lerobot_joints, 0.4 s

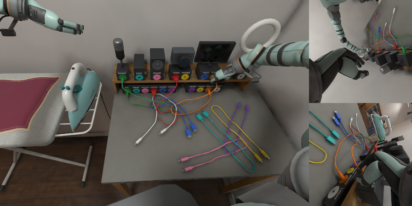R joints 82 80 -118 63 -20 59 32, 511 -491 108, 30 -8 -95, 19 98 -3, 0, tips 16 31 90, 16 45 92, 6 38 54. L joints 84 32 -32 46 147 -100 -101, 636 46 381, 53 -66 -53, 78 63 0, 20, tips 13 -23 105, 18 -55 105, 4 -56 105. Torso joints 266. Base. Head -19 46. Camera 120 -27 606, 57 -22 -79, -32 -95 3
{"right_j1.pos": 81.8, "right_j2.pos": 79.6, "right_j3.pos": -118.4, "right_j4.pos": 62.9, "right_j5.pos": -19.9, "right_j6.pos": 59.5, "right_j7.pos": 32.2, "right_grip.pos": 0, "right_thumb_x.pos": 16.1, "right_thumb_y.pos": 30.7, "right_thumb_z.pos": 90.2, "right_index_x.pos": 15.7, "right_index_y.pos": 44.9, "right_index_z.pos": 91.8, "right_middle_x.pos": 5.7, "right_middle_y.pos": 37.7, "right_middle_z.pos": 53.7, "left_j1.pos": 83.9, "left_j2.pos": 31.8, "left_j3.pos": -31.8, "left_j4.pos": 46.3, "left_j5.pos": 147.1, "left_j6.pos": -100.4, "left_j7.pos": -101.2, "left_grip.pos": 25, "left_thumb_x.pos": 12.9, "left_thumb_y.pos": -23.0, "left_thumb_z.pos": 104.7, "left_index_x.pos": 17.7, "left_index_y.pos": -55.5, "left_index_z.pos": 105.3, "left_middle_x.pos": 3.6, "left_middle_y.pos": -55.8, "left_middle_z.pos": 105.4, "t1.pos": 266.0, "forward.pos": 0.0, "left.pos": 0.0, "turn_left.pos": 0.0, "pan.pos": -19.0, "tilt.pos": 46.5}

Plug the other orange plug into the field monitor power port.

{"right_j1.pos": 80.3, "right_j2.pos": 76.1, "right_j3.pos": -117.7, "right_j4.pos": 56.5, "right_j5.pos": -19.8, "right_j6.pos": 63.1, "right_j7.pos": 31.0, "right_grip.pos": 1, "right_thumb_x.pos": 15.5, "right_thumb_y.pos": 35.8, "right_thumb_z.pos": 88.0, "right_index_x.pos": 16.7, "right_index_y.pos": 39.8, "right_index_z.pos": 89.1, "right_middle_x.pos": 5.8, "right_middle_y.pos": 37.9, "right_middle_z.pos": 53.0, "left_j1.pos": 84.5, "left_j2.pos": 31.2, "left_j3.pos": -31.9, "left_j4.pos": 44.4, "left_j5.pos": 147.2, "left_j6.pos": -100.9, "left_j7.pos": -101.8, "left_grip.pos": 25, "left_thumb_x.pos": 12.8, "left_thumb_y.pos": -22.7, "left_thumb_z.pos": 104.8, "left_index_x.pos": 17.7, "left_index_y.pos": -55.5, "left_index_z.pos": 105.5, "left_middle_x.pos": 3.6, "left_middle_y.pos": -55.9, "left_middle_z.pos": 105.4, "t1.pos": 266.1, "forward.pos": -0.1, "left.pos": 0.0, "turn_left.pos": 0.0, "pan.pos": -19.0, "tilt.pos": 46.5}
